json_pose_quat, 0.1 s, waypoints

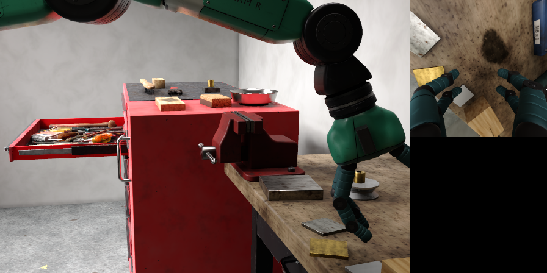R 472 -656 56, 14 -36 -92, 33 -86 39, 69, tips 18 -43 147, 18 42 146, -18 42 146, -18 -42 146. Camera -155 -789 281, 81 56 -19, 57 -82 0
{"arm": {"position": [0.472, -0.656, 0.056], "rotation": [0.196, 0.964, 0.179, 0.035], "gripper": 0.069, "thumb": [0.018, -0.043, 0.147], "index": [0.018, 0.042, 0.146], "middle": [-0.018, 0.042, 0.146], "ring": [-0.018, -0.042, 0.146]}}

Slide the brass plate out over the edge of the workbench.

{"arm": {"position": [0.471, -0.653, 0.033], "rotation": [0.196, 0.963, 0.181, 0.035], "thumb": [0.018, -0.044, 0.147], "index": [0.018, 0.042, 0.147], "middle": [-0.018, 0.042, 0.147], "ring": [-0.018, -0.042, 0.147]}}
